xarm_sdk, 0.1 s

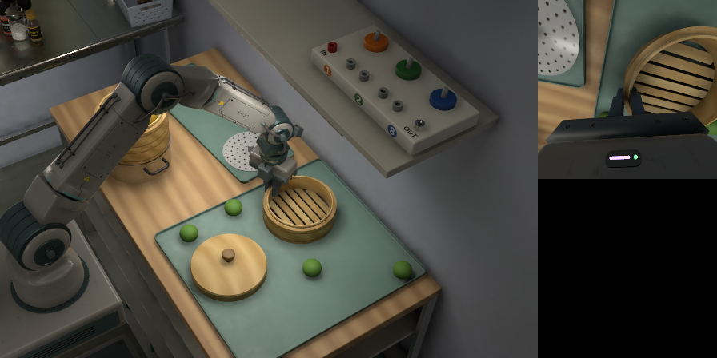R 636 18 48, 0 1 -100, 38 -92 -1, 11. Base. Camera -55 -1014 1442, 37 56 -74, 85 -53 2
arm.set_servo_cartesian([636.3, 17.7, 48.4, -179.5, -0.4, 22.5])
arm.set_gripper_position(87)
base.move(0.0, 0.0, 0.0)

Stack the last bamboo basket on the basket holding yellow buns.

arm.set_servo_cartesian([630.6, 23.7, 82.2, -179.6, -0.5, 22.5])
arm.set_gripper_position(3)
